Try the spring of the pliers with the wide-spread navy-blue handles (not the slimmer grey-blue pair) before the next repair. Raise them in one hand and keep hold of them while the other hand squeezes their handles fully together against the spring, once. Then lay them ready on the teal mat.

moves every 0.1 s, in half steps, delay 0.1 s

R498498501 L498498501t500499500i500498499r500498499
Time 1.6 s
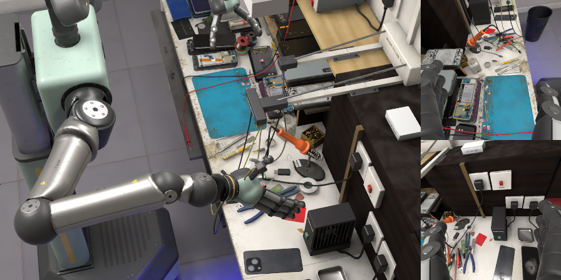C551 R533816473582545536536510407126t500425645i523574647m500574647r477574647e398791434 L510840630527559424404519481126t500576645i523426647m500426647r477426647e425823710

Lt500503498i500490495r500490495
Lt500490503
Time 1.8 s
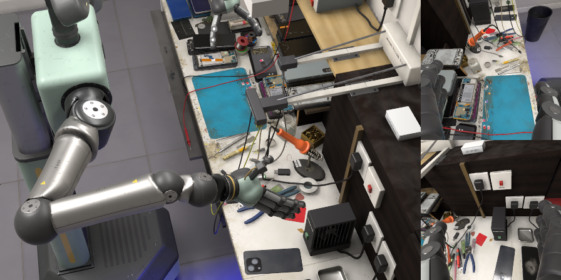C551 R533816473582545536536510407126t500425645i523574647m500574647r477574647e399791434 L510840630527559424404519481126t500575645i523425646m500426647r477425646e425823710

Lt500474508
Lt500473508
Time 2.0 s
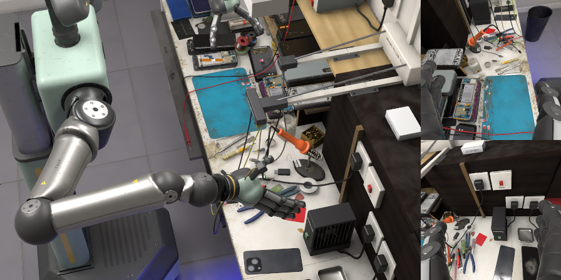C551 R533816473582545536536510407126t500425645i523574647m500574647r477574647e399791434 L510840630527559424404519481126t500572646i523418643m500426647r477418643e425822710

Lt500473505
Lt500473503i500499500r500499500
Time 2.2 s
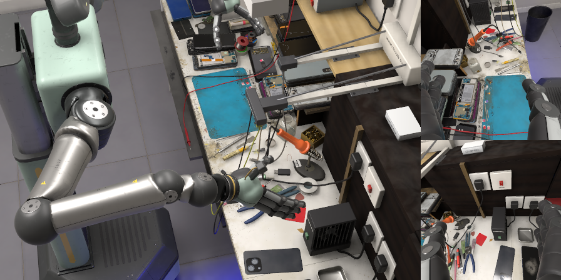C551 R533816473582545536536510407126t500425645i523574647m500574647r477574647e399791434 L510840630527559424404519481110t500554651i523416642m500426647r477416642e425822710

Lt500477501
Lt500482500
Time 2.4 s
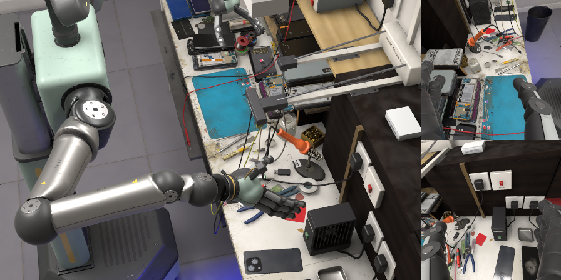C551 R533816473582545536536510407126t500425645i523574647m500574647r477574647e399791434 L510840630527559424404519481096t500540653i523415642m500426647r477415642e425822710

Lt500488499
Lt500491498
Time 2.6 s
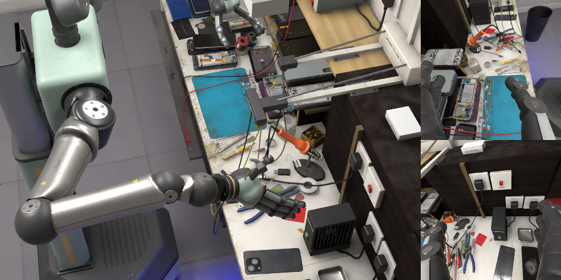C551 R533816473582545536536510407126t500425645i523574647m500574647r477574647e399791434 L510840630527559424404519481086t500529653i523415642m500426647r477415642e425823710

Lt500493498
Lt500493498
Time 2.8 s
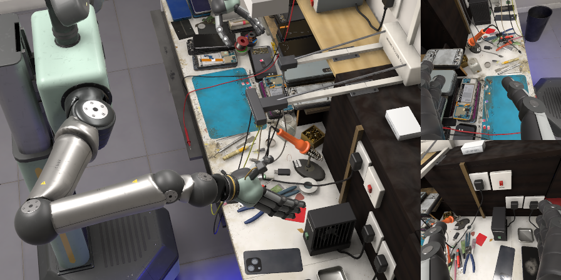C551 R533816473582545536536510407126t500425645i523574647m500574647r477574647e399791434 L510840630527559424404519481081t500525653i523415642m500426647r477415642e425823710

Lt500492496
Lt500491495
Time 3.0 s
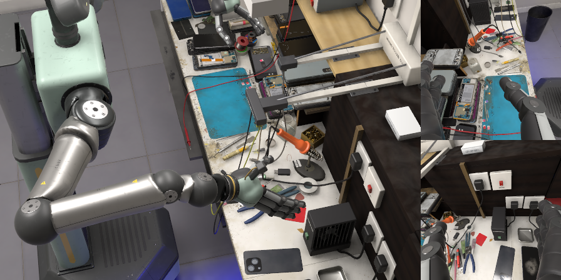C551 R533816473582545536536510407126t500425645i523574647m500574647r477574647e399791434 L510840630527559424404519481076t500520651i523415642m500426647r477415642e425823710

L496498501t500491495
Lt500493496
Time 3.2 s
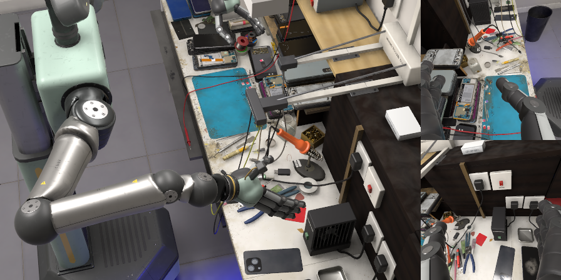C551 R533816473582545536536510407126t500425645i523574647m500574647r477574647e399791434 L510840630527559424404519481072t500515648i523415642m500426647r477415642e425823710

L496498501
hold
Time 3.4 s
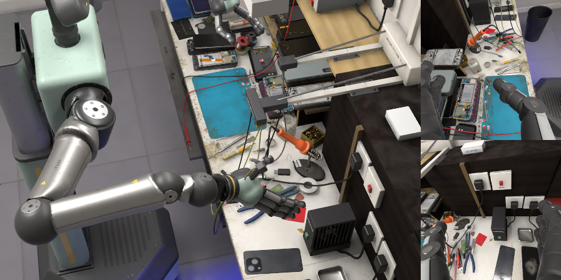C551 R533816473582545536536510407126t500425645i523574647m500574647r477574647e399791434 L510840630527559424404519481067t500511646i523415642m500426647r477415642e425822710

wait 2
Ri500503499r500503499
Ri500511495r500511495
Ri500520489r500520489
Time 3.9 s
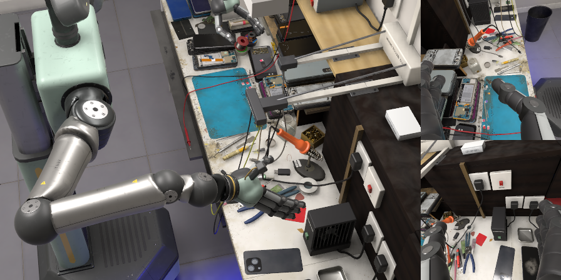C551 R533816473582545536536510407126t500425645i523575646m500574647r477575646e399791434 L510840630527559424404519481067t500510645i523415642m500426647r477415642e425823710

Ri500519489r500519489
Ri500516489r500516489
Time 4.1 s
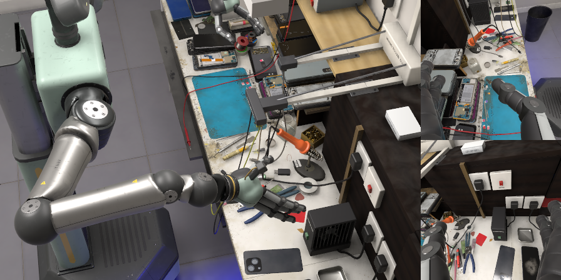C551 R533816473582545536536510407126t500425645i523588640m500574647r477588640e399791434 L510840630527559424404519481067t500510645i523415642m500426647r477415642e425823710

Ri500511491r500511491
Ri500507494r500507494
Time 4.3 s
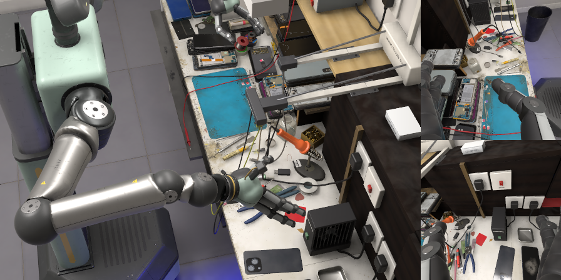C551 R533816473582545536536510407126t500424645i523599632m500574647r477599632e399791434 L510840630527559424404519481067t500510645i523415642m500426647r477415642e425823710

hold
hold
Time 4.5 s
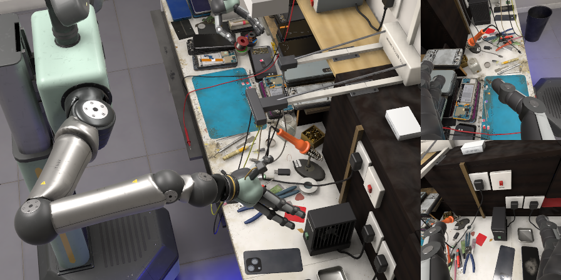C551 R533816473582545536536510407126t500424645i523601630m500574647r477601630e399791434 L510840630527559424404519481067t500510645i523415642m500426647r477415642e425823710

R490514507497500502500t500504500m500496500 L487506499494498502500
R481540518493498510500t500507500m500493500 L472518495485496503500
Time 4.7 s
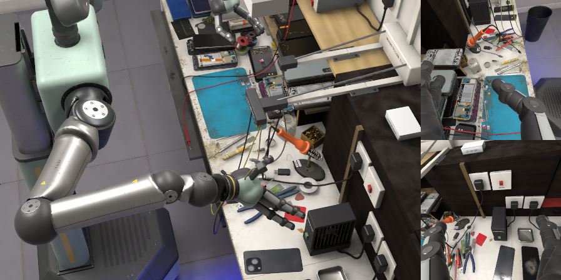C551 R533817473582545536536510407126t500425645i523602629m500573647r477602629e399791434 L509840630527559424404519480067t500510645i523415642m500426647r477415642e425823710

R472564530487498516500t500510500m500491500 L455530492479494505500
R468580538485498520500t500510500m500490500 L444536491473492507500
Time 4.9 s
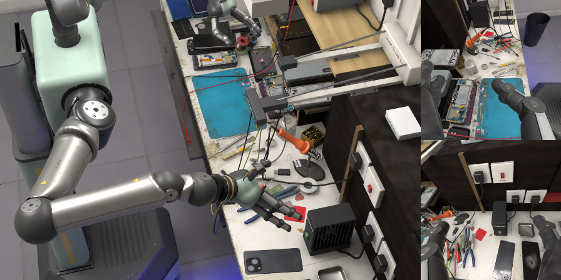C551 R531823475579550535536508407120t500430645i523602629m500568647r477602629e399790434 L506842629528554421404516478067t500510645i523415642m500426647r477415642e421825712

R466592542483498524500t500509500m500490500 L437540488469490508500
R466594542483498524500t500508499m500490499 L437542488469490508500
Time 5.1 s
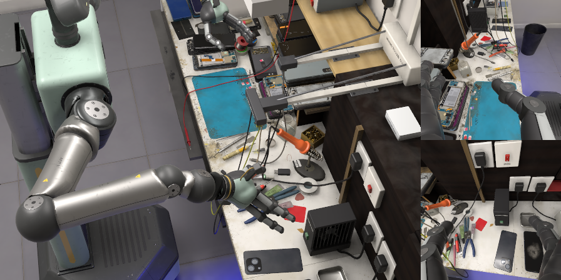C551 R527832479574558532536506407108t500436646i523602629m500561647r477602629e400789434 L500847628529547416404511473067t500510645i523415642m500426647r477415642e412829714

R465594540483498524500t500506499m500489499e547506494 L438542485467492509500
R465594540483498524500t500506500m500489500 L438542485466492507500
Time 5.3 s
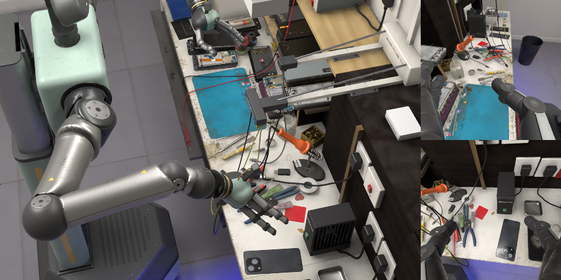C551 R524843484568567529536503407096t500441645i523602629m500555647r477602629e404788434 L493851626531538413405504468067t500510645i523415642m500426647r477415642e402832716

R467594540483496524500t500507500m500489498 L438542485467490506500
R467594540481496526500t500508500m500489493 L438542485469490508500
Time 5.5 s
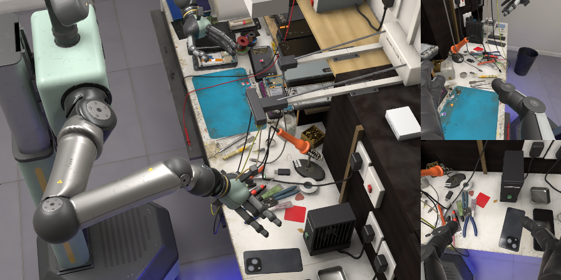C551 R520853488562575525537501407087t500443645i523602629m500548646r477602629e409789433 L487855624533528410406497465067t500510645i523415642m500426647r477415642e392832717

R466594539481498526500t500509500m500489489 L438542485469492508500
R467594540483498524500t500509498m500490487 L438544485469492508500
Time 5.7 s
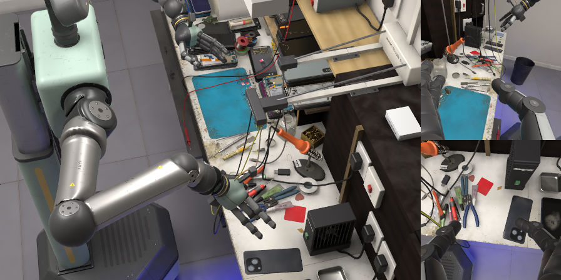C551 R516864492554582521538498408074t500448645i523602629m500540642r477602629e417792432 L480860623535518408408490463067t500510645i523415642m500426647r477415642e384830717

R469592539483498522500t500509495m500491491 L440542484467490509500
R470592541483498522500t500509492m500490495 L437544484467490509500
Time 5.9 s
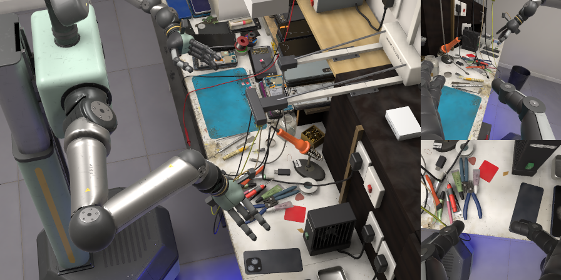C551 R513875497546587516539496408062t500453644i523602629m500533633r477602629e427797432 L473864621538509408409483461067t500510645i523415642m500426647r477415642e379829717

R480582541486498518500t500509489m500490498 L436544482469492508500e479512495
R493568539491500511500t500509488m500494500 L438542482469492508500
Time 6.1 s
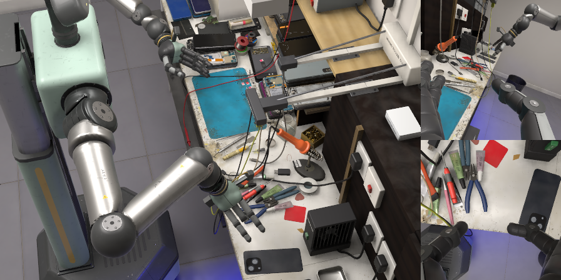C551 R510885501539591511540494409050t500459640i523602629m500527631r477602629e437806434 L467869619541499409412475460067t500510645i523415642m500426647r477415642e376829717

R503556535t500509491m500495500 L445538485470492506500
R508542529t500508495 L451532486475492506500
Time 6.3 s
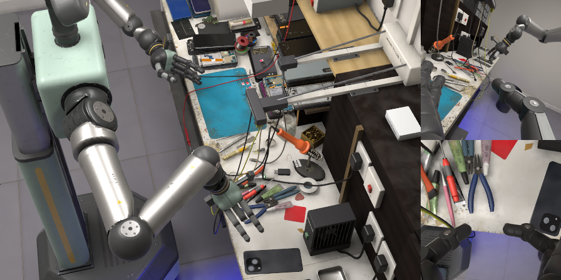C551 R510892505536593509541493409039t500466632i523602629m500523631r477602629e445815436 L461873617544490411414467461067t500510645i523415642m500426647r477415642e374831716

R507524520498500501500t500507499 L466520490485496503500
R503510508t500506501 L485508496494498502500
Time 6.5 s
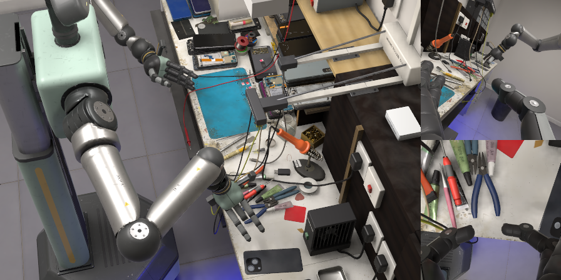C551 R511896508536593509541493409033t500470628i523602629m500521631r477602629e449820439 L456876616547484413416463461067t500510645i523415642m500426647r477415642e372835714

Rt500504501
R497498500t500504499i500499501m500496498r500499501
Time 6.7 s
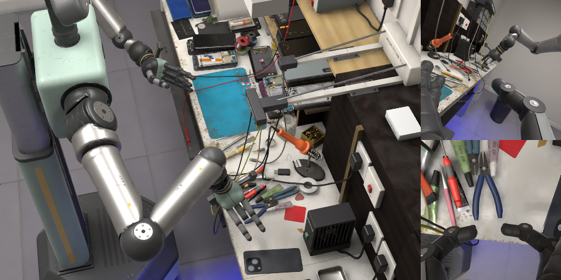C551 R511897508535593508541493409029t500474629i523602629m500521631r477602629e450822440 L455876616548483414416462461067t500510645i523415642m500426647r477415642e371836714

Rt500501500i500501500m500501500r500501500
Rm500499500
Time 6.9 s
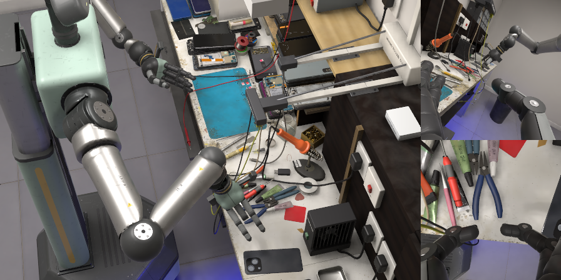C551 R511897509535593508541493409026t500475629i523602629m500519630r477602629e450822440 L455876616548483414416462461067t500510645i523415642m500426647r477415642e371836714

Rt500502500m500502501
R499496498
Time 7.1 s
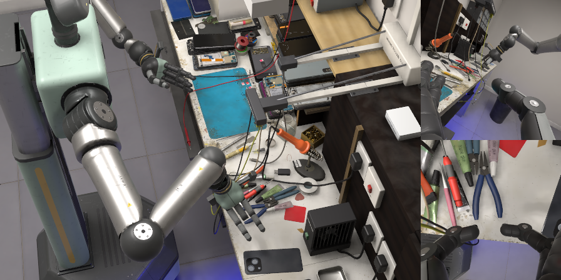C551 R511897509535593508541493409027t500476629i523602629m500520630r477602629e450822440 L455876616548483414416462461067t500510645i523415642m500426647r477415642e371836714

L499500498
hold
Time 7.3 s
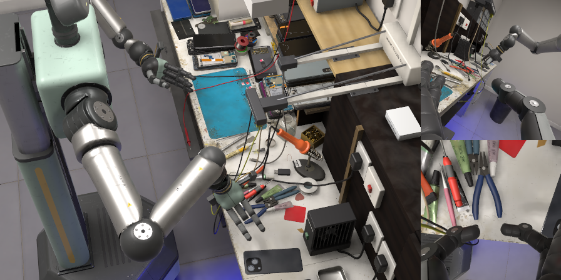C551 R511897508535593508541493409026t500477629i523601630m500521631r477601630e450822440 L455876616548483414416462461067t500510645i523415642m500426647r477415642e371836714

R498498501
hold
R498502504
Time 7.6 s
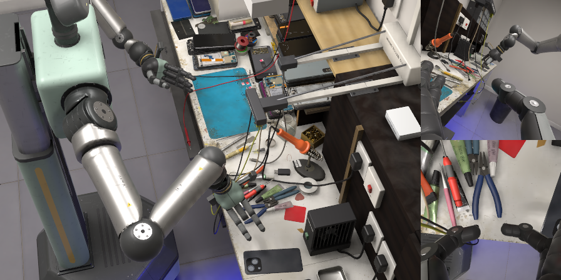C551 R511896508535593508541493409026t500477629i523601630m500521631r477601630e450822440 L455876616548483414416462461067t500510645i523415642m500426647r477415642e371836714

R498514511
R497528520
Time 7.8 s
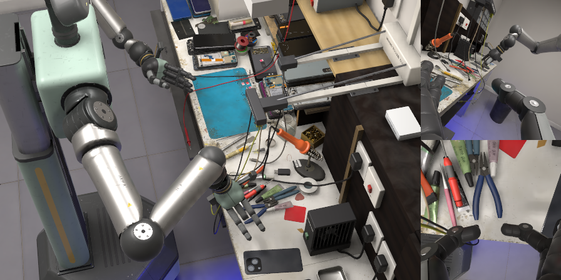C551 R511897509535593508541493409026t500477629i523601630m500521631r477601630e451822440 L455876616548483414416462461067t500510645i523415642m500426647r477415642e371836714

R497534524502500499500
R497534524
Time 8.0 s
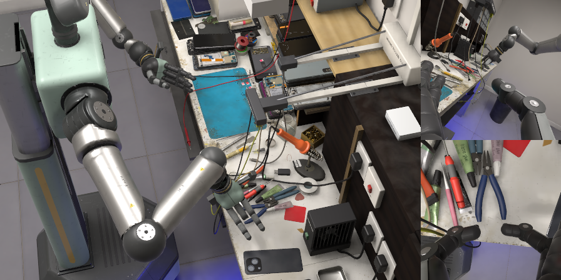C551 R511900511535593508541493409026t500477629i523601630m500521631r477601630e452825441 L455876616548483414416462461067t500510645i523415642m500426647r477415642e371836714

R498530521
R500526517
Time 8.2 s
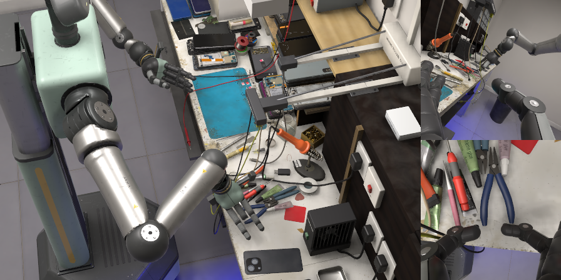C551 R511904513535593509541493409026t500477629i523601630m500521631r477601630e453828442 L455876616548483414416462461067t500510645i523415642m500426647r477415642e371836714

R503524510
R502520506e506506505
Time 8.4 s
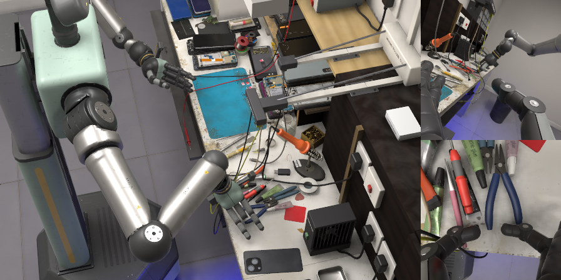C551 R511907515536593509541493409026t500477629i523601630m500521631r477601630e455830443 L455876616548483414416462461067t500510645i523415642m500426647r477415642e371836714

R502516503
R504514502
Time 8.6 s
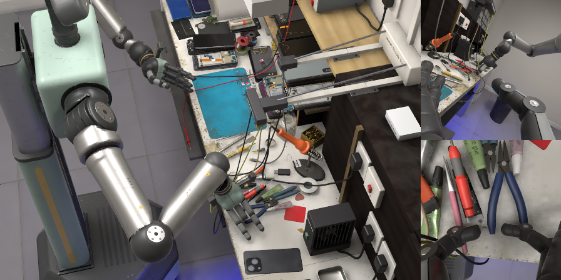C551 R512909516535593509541493409026t500477629i523601630m500521631r477601630e455831444 L455876616548483414416462461067t500510645i523415642m500426647r477415642e371836714

R500510500
hold
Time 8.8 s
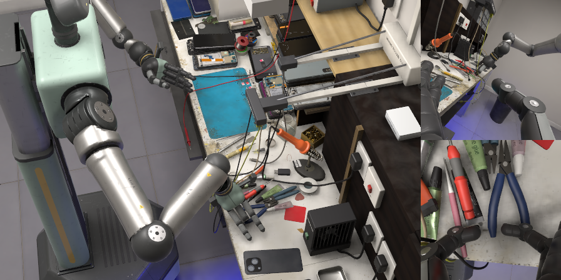C551 R512910517536593509541493409025t500478627i523601630m500521631r477601630e455831444 L455876616548483414416462461067t500510645i523415642m500426647r477415642e371836714

Rt500499502
Rr500502498
